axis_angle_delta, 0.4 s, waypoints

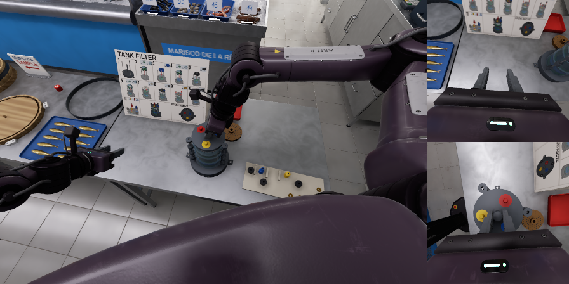R 459 -105 207, 14 28 -95, 88 -47 0, 21. L 496 217 187, 63 -33 -70, -47 -88 0, 40. Base. Head -17 58. Camera 121 -19 712, 50 -15 -85, -29 -96 0

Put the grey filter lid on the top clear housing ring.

right position: 0.0 0.0 -1.5; rotation: -0.38 -0.78 -0.50 0.5; gripper: 1.1
left position: 0.0 0.0 0.0; rotation: 0.78 0.16 0.61 0.6
base: 0.0 0.0 0.1
